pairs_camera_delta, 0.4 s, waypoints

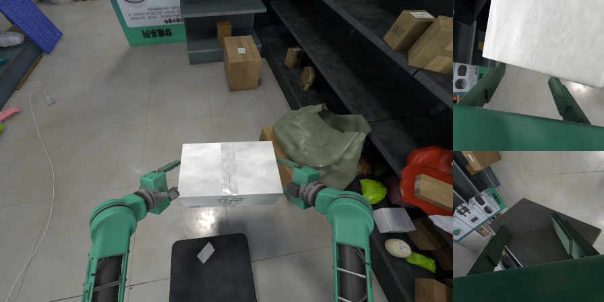R 178 74 599, -41 -28 87, 3 95 32, 85. L -162 84 595, 37 -30 88, 3 95 32, 85. Base. Head 0 58. Camera 1220, 0 -53 -85

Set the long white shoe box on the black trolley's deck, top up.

R: position x=-10 y=-5 z=-2 rotation rx=+0.7 ry=-2.1 rz=-0.5 grip=+1 | L: position x=+10 y=-5 z=-2 rotation rx=+0.3 ry=+1.9 rz=+0.9 grip=+1 | base forward=-35 left=-2 turn_left=+0.0 | head pan=-0.1 tilt=+0.0
